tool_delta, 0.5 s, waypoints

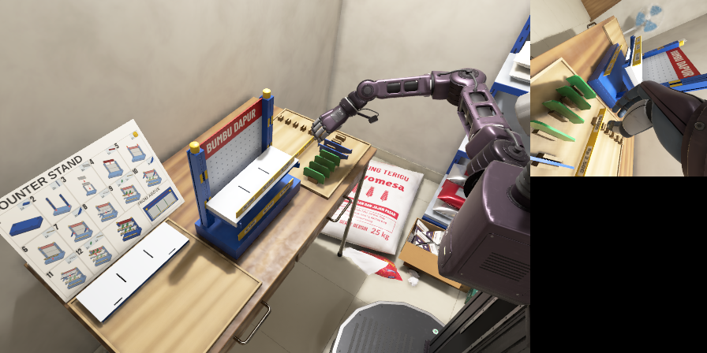R 189 736 892, -35 91 24, -71 -9 -70, 14, tips 13 26 104, 17 53 105, 3 52 105, -11 53 102, -23 55 92. Base. Camera 873, 0 72 70, 100 0 0

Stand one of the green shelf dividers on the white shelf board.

R526458542489494470499t500500500i500500500m500500500r500500500l500500500 B500500500
